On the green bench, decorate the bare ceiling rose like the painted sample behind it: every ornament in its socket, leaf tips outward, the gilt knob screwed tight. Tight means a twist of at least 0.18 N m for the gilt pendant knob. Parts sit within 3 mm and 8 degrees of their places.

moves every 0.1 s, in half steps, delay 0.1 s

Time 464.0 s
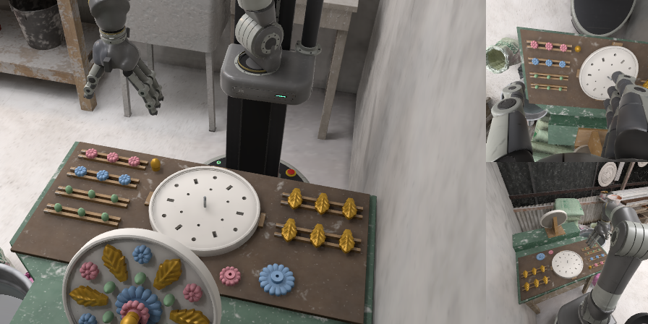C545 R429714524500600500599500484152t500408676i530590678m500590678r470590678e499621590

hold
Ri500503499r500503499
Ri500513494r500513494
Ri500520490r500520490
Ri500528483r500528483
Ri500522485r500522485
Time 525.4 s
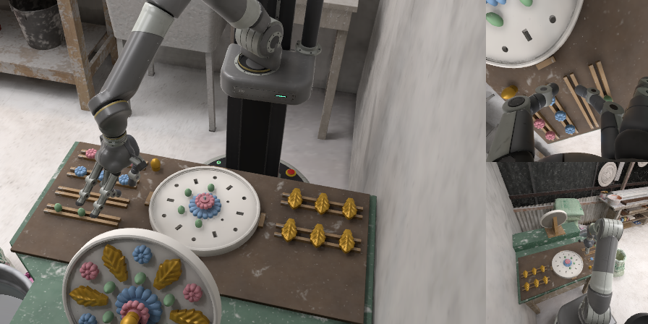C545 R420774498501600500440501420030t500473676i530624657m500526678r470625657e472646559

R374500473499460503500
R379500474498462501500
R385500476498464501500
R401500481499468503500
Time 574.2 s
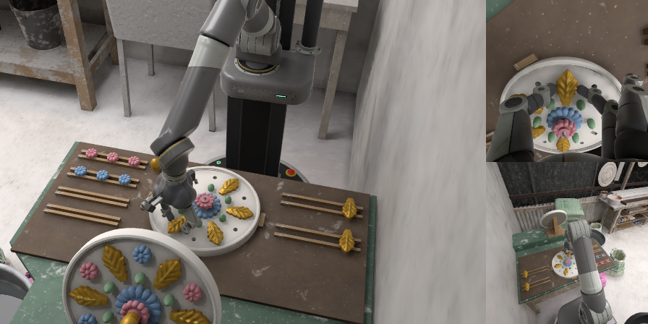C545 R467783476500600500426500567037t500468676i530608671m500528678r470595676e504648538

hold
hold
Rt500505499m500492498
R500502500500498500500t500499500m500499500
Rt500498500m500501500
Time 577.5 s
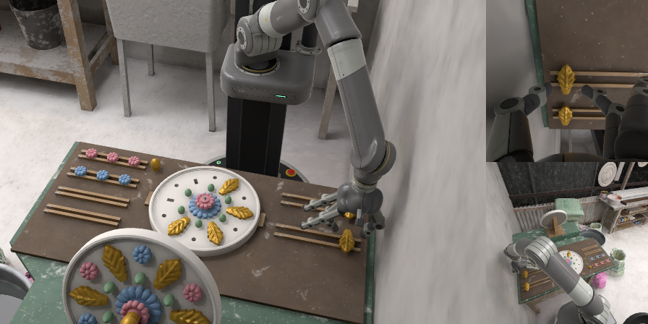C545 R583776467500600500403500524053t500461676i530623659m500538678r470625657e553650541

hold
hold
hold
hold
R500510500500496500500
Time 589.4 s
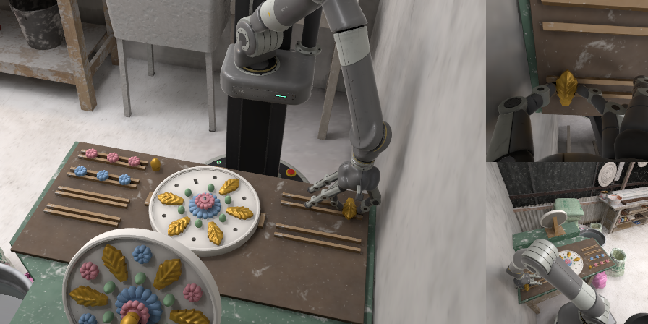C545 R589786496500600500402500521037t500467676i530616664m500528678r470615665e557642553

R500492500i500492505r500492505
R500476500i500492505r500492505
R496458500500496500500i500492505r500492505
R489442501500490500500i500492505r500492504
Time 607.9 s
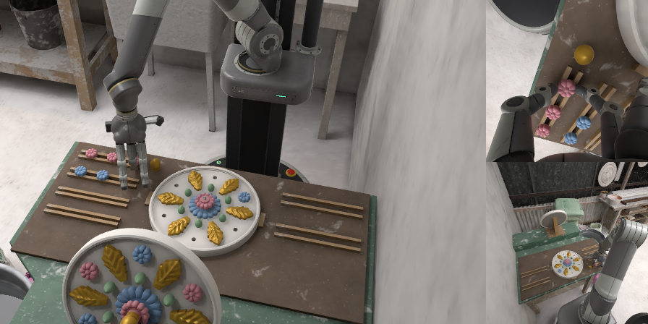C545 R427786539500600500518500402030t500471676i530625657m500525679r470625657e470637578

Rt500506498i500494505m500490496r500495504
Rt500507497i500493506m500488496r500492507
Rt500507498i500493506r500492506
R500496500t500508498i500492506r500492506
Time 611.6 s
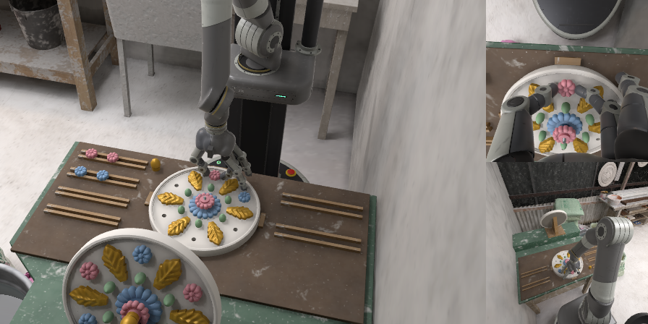C545 R491783524500600500597500478031t500471675i530596676m500525678r470594676e494628572

Rt500496500m500504499
R500498500m500503500
R500484500t500498500i500510495m500504500r500510495
R497466499i500517491r500517491
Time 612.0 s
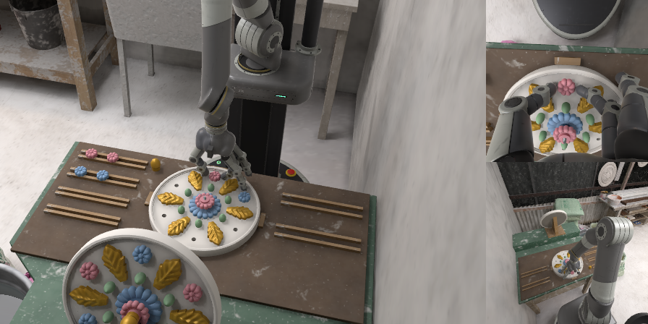C545 R491783524500600500597500478037t500467675i530596676m500528678r470594676e494627574

R489456501500504500500i500517490r500517491
R477458499502510499500i500516489r500516490
R443476499502522499500i500513490m500501500r500514490
R408494498500536500500i500510492r500511491
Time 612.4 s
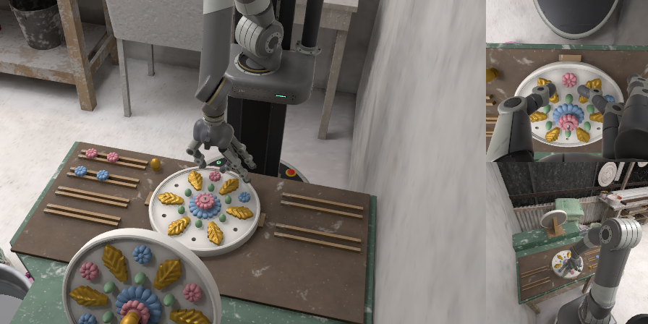C545 R486774523500600500596500472040t500467675i530616664m500530678r470615665e496624580

R381500499500548500500r500507494
R368500499500552500500
R365500498500554500500
R363500499501554502500i500501499
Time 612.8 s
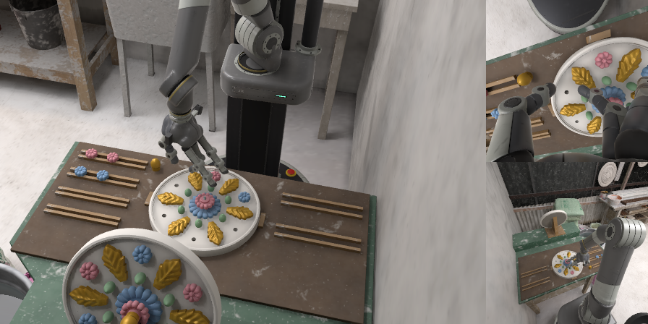C545 R456774523501600500576499435040t500467675i530624658m500531678r470624657e485628579

R362500497501554502500
R364500496501554502500e440536489
R367502497501552502500e441538489
R370502500499550503500
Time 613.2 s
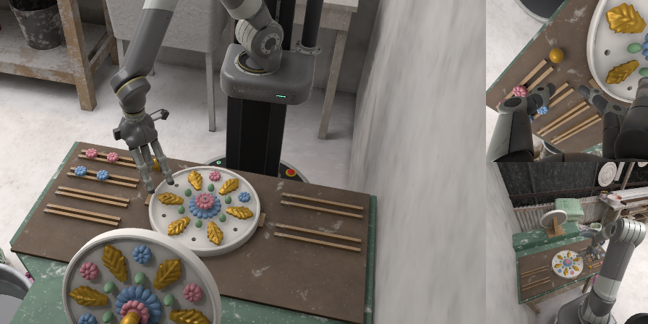C545 R425774523501600501542500409040t500467675i530624657m500531678r470624657e472637576

R393502499499542503500
R419504498499532503500
R456512499499518503500
R484520500
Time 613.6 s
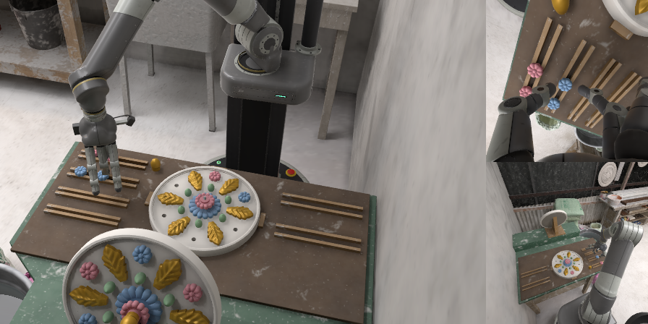C545 R406775523501600500518500402040t500467675i530624657m500531678r470624657e464644573

R499514498
R502504499500500500500
R502500499500500500500
hold
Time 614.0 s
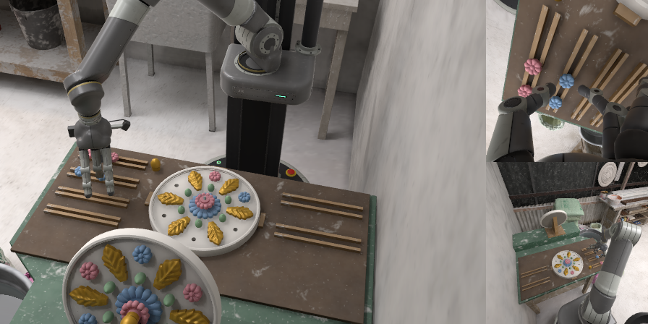C545 R406777523500600500518500402040t500467675i530624657m500531678r470624657e463645573

hold
R500510500
R500522500
R500530500
R500530500
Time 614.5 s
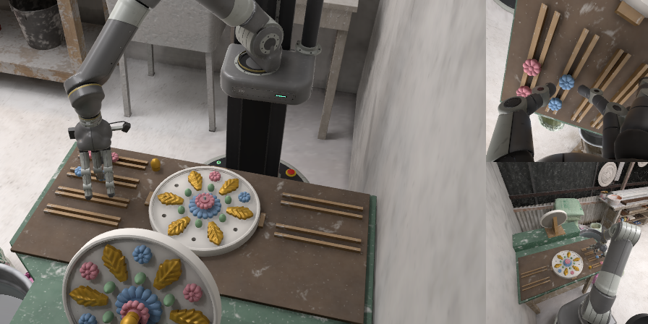C545 R406781523500600500518500402040t500467675i530624657m500531678r470624657e461647572

R500526500
R500520500
hold
hold
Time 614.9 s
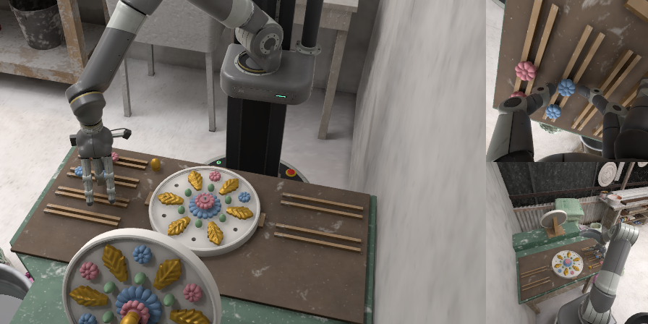C545 R406786523500600500518500402040t500467675i530624657m500531678r470624657e460649570

R500500500500498500500
hold
hold
Rt500503500m500496500
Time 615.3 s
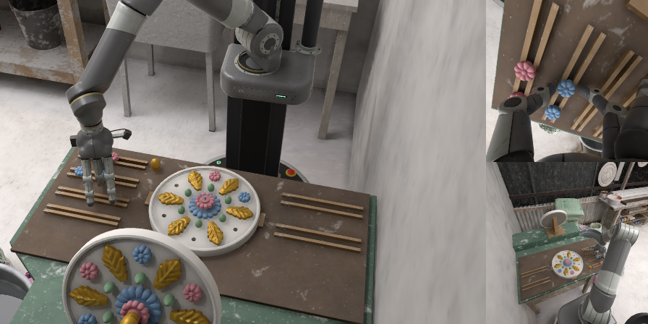C545 R406786523500600500519500402039t500468675i530624657m500530678r470624657e460649571

Rt500504500
Rm500495500
Rt500504500m500495500
Rt500504500m500496500
Rt500499500m500499500
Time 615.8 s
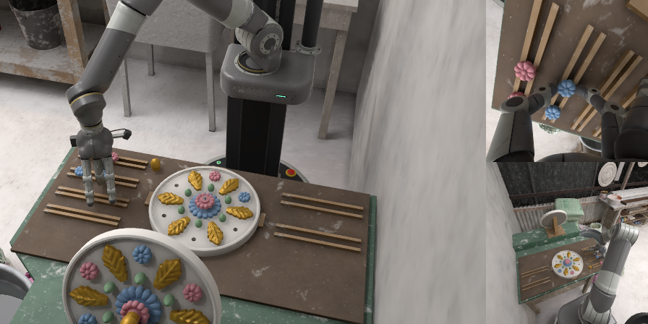C545 R406786523500600500519500402031t500471676i530624657m500526678r470624657e460649571

Rt500502500i500499501m500496499r500499501
Rt500505498i500493506m500491497r500494505
Rt500507498m500488496r500493506
Rt500507498i500492506m500490497r500492506
R500498500t500508498i500492506m500489497r500492506
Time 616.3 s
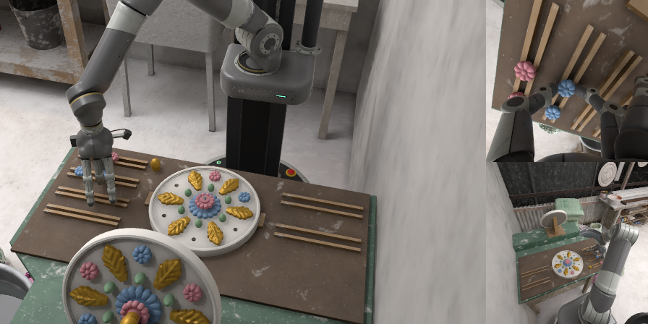C545 R406786523500600500519500402029t500472675i530618663m500524677r470618663e460649571

R500486500i500492506r500492506
R503470501i500492505r500492505
R507452501500504500500t500507498i500492505r500492505
R514442497500508500500i500492505r500492505
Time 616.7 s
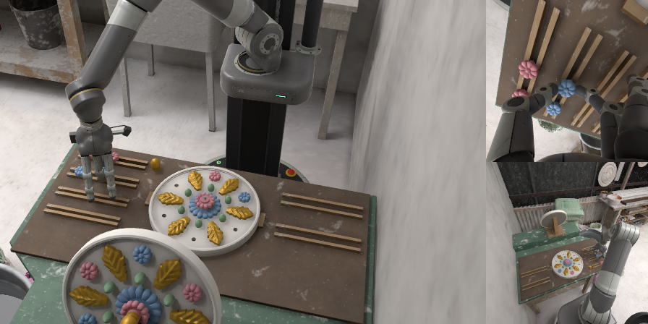C545 R407780523500600500518500402028t500472675i530608670m500524678r470608670e462645572

R539458492500518500500i500492505r500492505
R568482491500532500500i500492504r500492504
R595494487500544500500
R614498484502552499500
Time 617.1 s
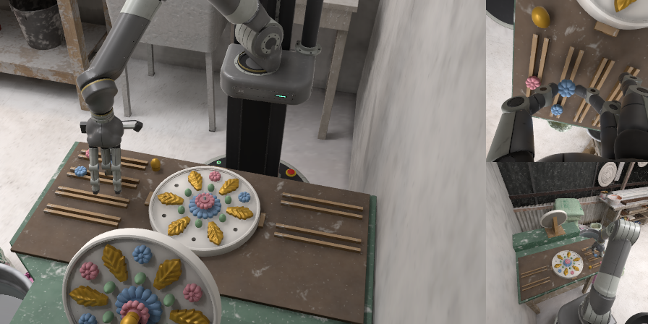C545 R421774521500600500494500400028t500472675i530598675m500524678r470598675e473638572

R621500484502556499500i500496502r500496502
R620500483500556500500
R618500484500556500500
R610500486501552497500
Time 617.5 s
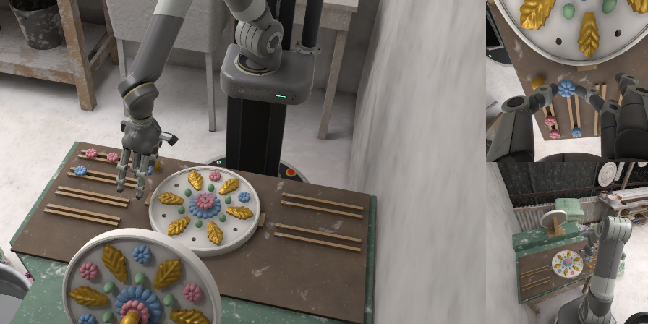C545 R448774517499600500452499412028t500472675i530595676m500524678r470595676e489631569

R586504487501540497500
R559508491501528497500
R532516496499516498500
R511520499
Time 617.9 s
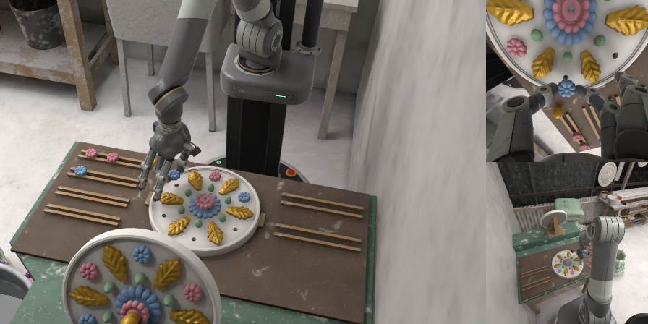C545 R462776515500600500433500426028t500472675i530594677m500524678r470594677e496630567

R502512499
hold
hold
R498508501
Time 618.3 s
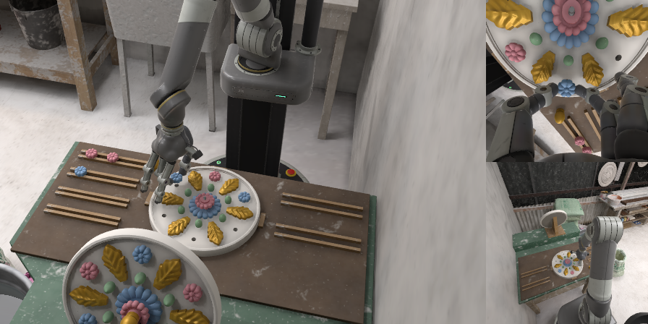C545 R462777515500600500433500426028t500472675i530594677m500524678r470594677e495630566

R498516501
R500520500
R500520500
R500518500
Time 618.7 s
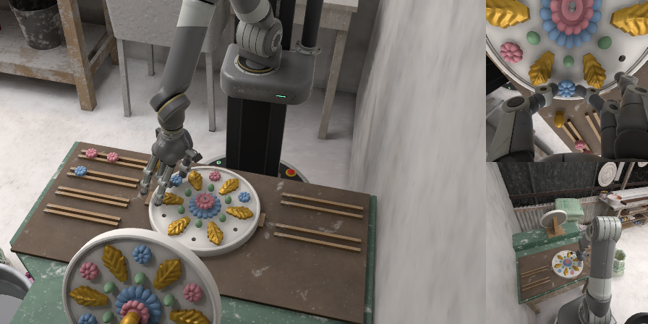C545 R462782515501600500433500426028t500472675i530594677m500524678r470594677e493632563

R500512500
R500506500
hold
hold
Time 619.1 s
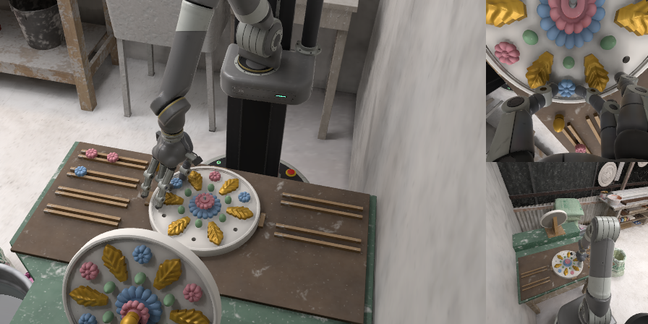C545 R462783515501600500433500426028t500472675i530594677m500524678r470594677e493633562

Rt500505499m500492498
R500500500501498502500t500502499m500497499
Rt500499500m500501500
R500500500500500500500t500498500m500502500
Rt500497500m500503500
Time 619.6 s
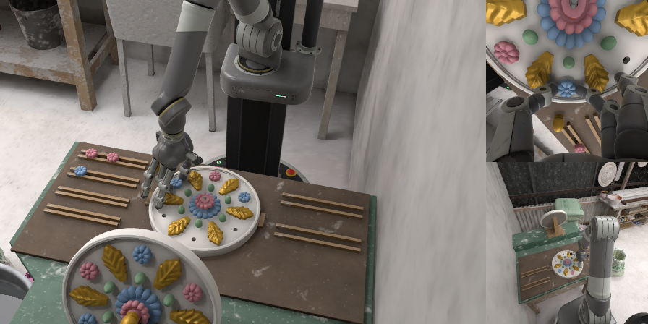C545 R462783515500600500434500425031t500471676i530594677m500526678r470594677e493633562

R500498500t500496500m500503500
R500486500t500497500m500503500
R500472500i500513493m500503500r500513493
R495458503500498500500i500519490r500519490
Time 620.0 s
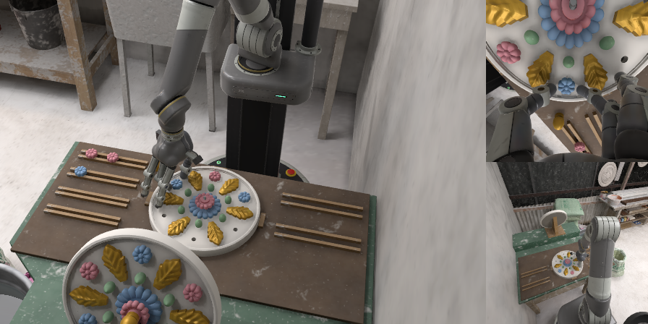C545 R462780515500600500433500425038t500468676i530597676m500529678r470597676e494631564

R486454508500492500500i500523485r500523486
R463470520500480500500m500501500
R438490533502468499500i500506495r500508494
R411500546502458499500i500505496r500505495
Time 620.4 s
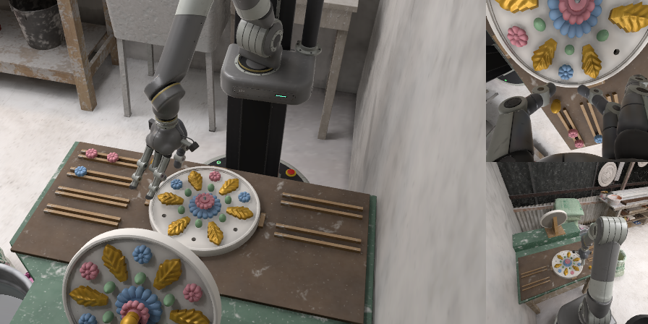C545 R454773519500600500446500416040t500467676i530615665m500531678r470619662e493629570

R397502554500450500500r500505496
R392500556500446500500i500506495
R391500559500444500500
R392500556500446500500i500505496r500505496
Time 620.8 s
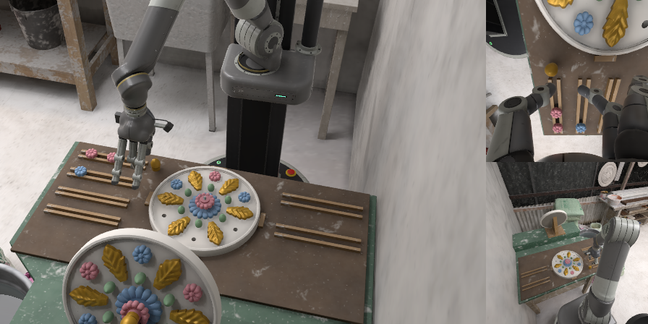C545 R427774533501600500489500401040t500467676i530619662m500531678r470622660e480632576

R400502554500450500500i500505496
R419504544501460502500i500505496e451518531
R443508529499472503500i500503497e464516522
R469514514498484501500
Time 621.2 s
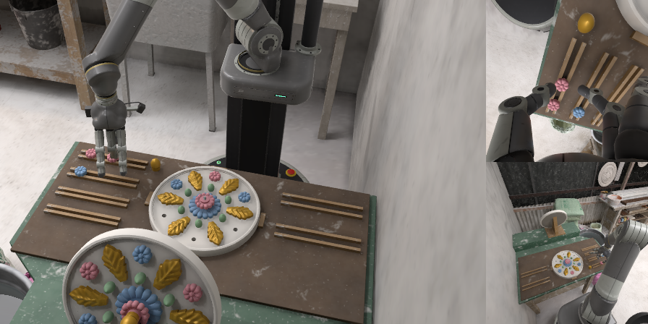C545 R411775542500600500517500401040t500467676i530623658m500531678r470625657e469636583

R489518506
R498512501501500502500i500501499
hold
hold
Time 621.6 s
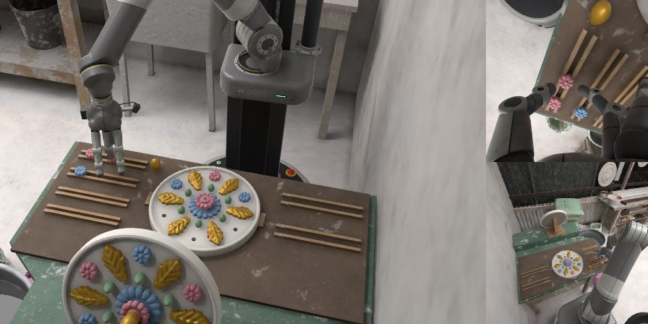C545 R410777542500600500518500402040t500467676i530624657m500531678r470625657e467638582

hold
R498510501
R498522501
R498530501
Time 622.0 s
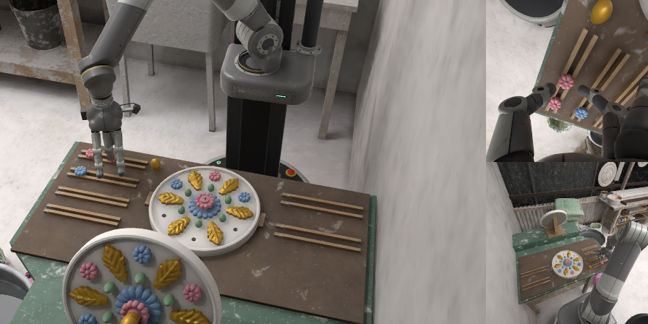C545 R410780542500600500518500402040t500467676i530624657m500531678r470625657e466639582

R500532500
R500526500
R501518502
R501510502
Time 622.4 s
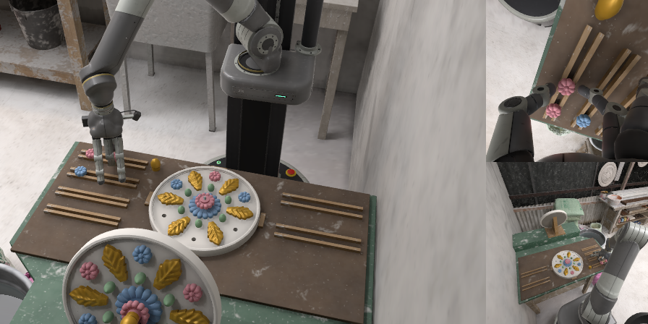C545 R410785543500600500518500402040t500467676i530624657m500531678r470625657e463642580

hold
hold
Rt500504500m500496500
Rm500495500
Rt500504500m500495500
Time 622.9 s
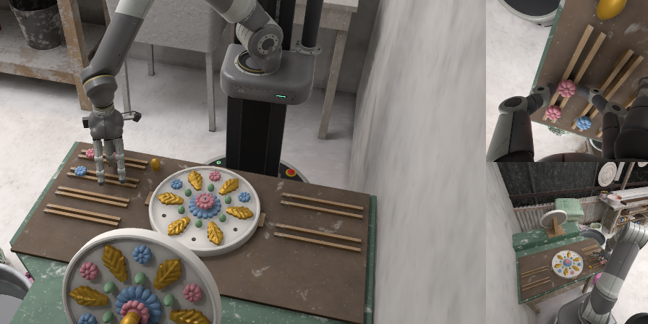C545 R410786543500600500518500402034t500470676i530624657m500527678r470625657e463642580

Rt500504500m500495500
Rt500504500m500495500
Rt500501500m500498499
Rt500503499i500498502m500494498r500497502
Rt500506498i500493506m500490496r500493506
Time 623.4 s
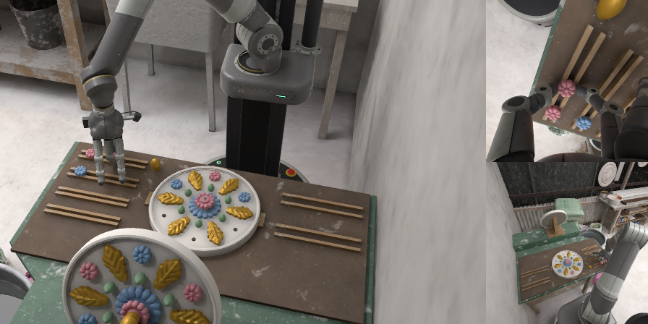C545 R410786543500600500518500402030t500472676i530624657m500525678r470624658e463642580

Rt500507497m500488496r500493506
Rt500508498i500492506r500492506
R500496500i500492506r500492506
R500486500t500507498i500492506r500492506
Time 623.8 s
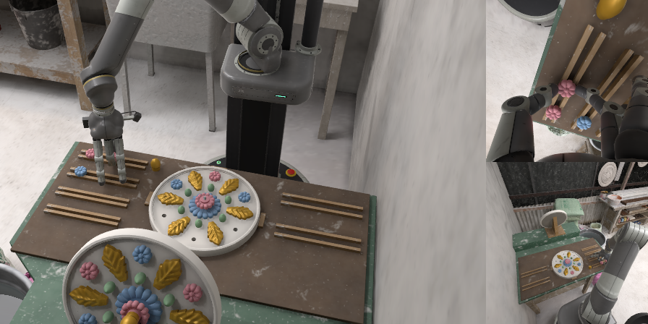C545 R410785543500600500518500402028t500473676i530614666m500525677r470613666e463642580

R501470497i500492505r500492505
R504452495i500492505r500492505
R511442487500498500500i500492505r500492505
R528460467500496500500i500492505r500492505
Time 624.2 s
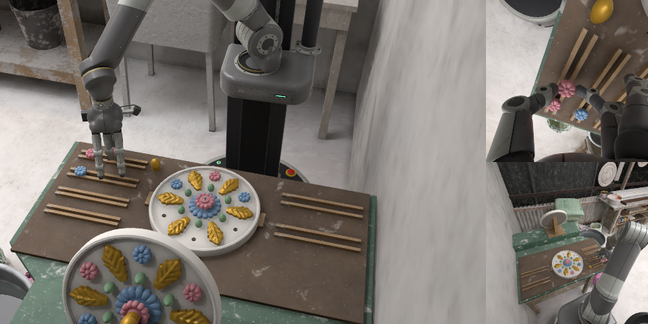C545 R411776541500600500518500402029t500473675i530605671m500525677r470605671e468637582

R546484443502496499500i500493504r500493504
R564496420502496499500
R576500409500494500500
R580500404500494500500
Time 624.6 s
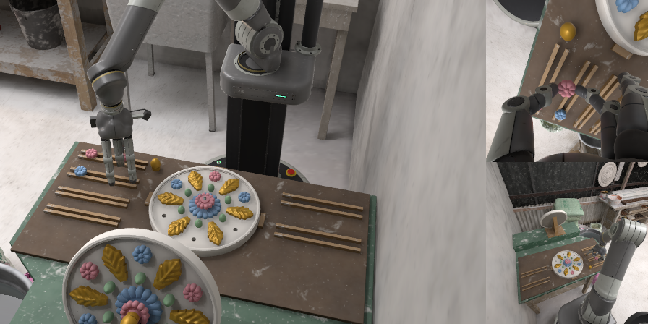C545 R424774525500600500522500402028t500473675i530599675m500525677r470599675e474636575

R579500403499494498500i500498501r500498500
R579500403499492498500
R579500403500492500500r500498501
R578500405500494500500
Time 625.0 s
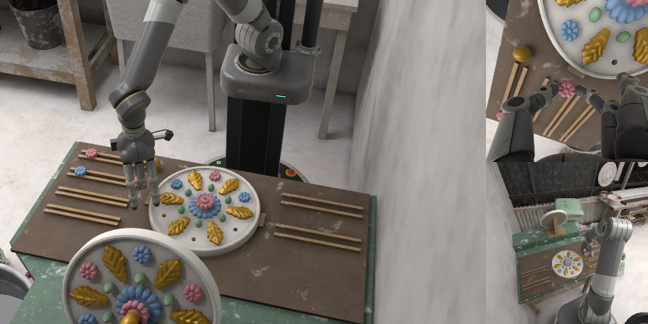C545 R444774500500600501528501404028t500473675i530597676m500525677r470597676e480637564

R572500411499494498500
R558504430
R540510453498498501500
R521516475498498501500
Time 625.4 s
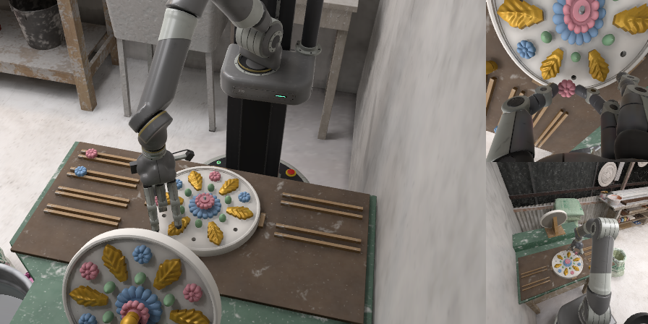C545 R455775487500600500530500405028t500473675i530597676m500525677r470596676e484641556

R507518492
R499512498
hold
hold
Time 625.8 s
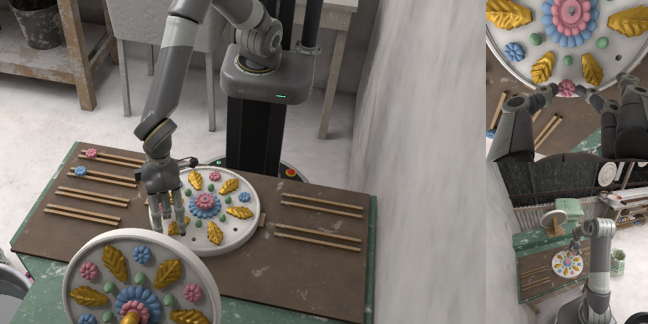C545 R456778486500600500530500405028t500473675i530597676m500525677r470596676e483642554

R500506500
R500514500
R500520500
R500522500
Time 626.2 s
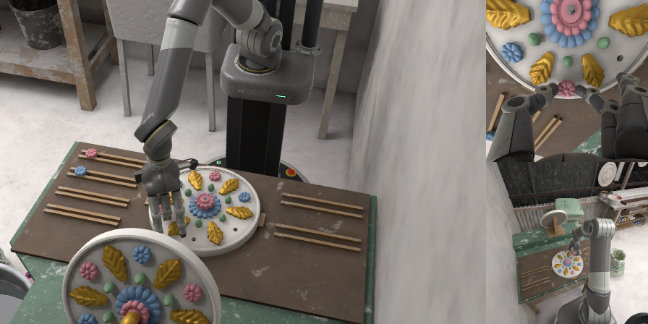C545 R456780486500600500530500405028t500473675i530597676m500525677r470596676e483644553

R500518500
R499512498
hold
hold
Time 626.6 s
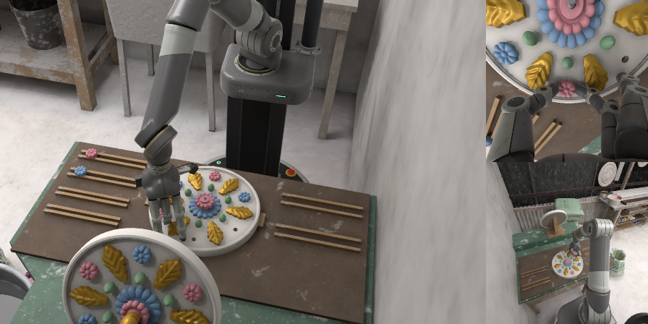C545 R456783485500600500530500405028t500473675i530597676m500524677r470596676e482645551

hold
Rt500504499m500494499
R500500500500502500500t500499500m500499500
Rt500498500m500501500
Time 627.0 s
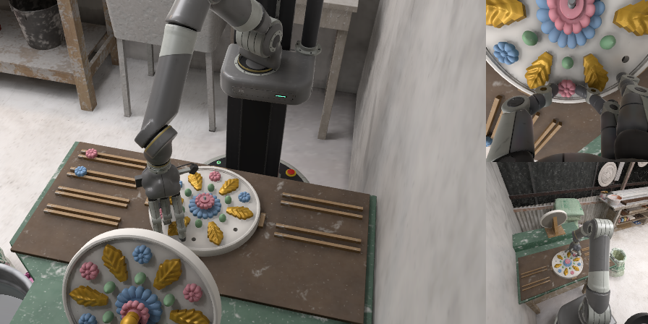C545 R456783485500600500530500405030t500472676i530597676m500525678r470596676e482645551

Rt500497500m500502500
Rt500496500m500504500
R501498502t500497500
R501484502i500511494m500503500r500512493
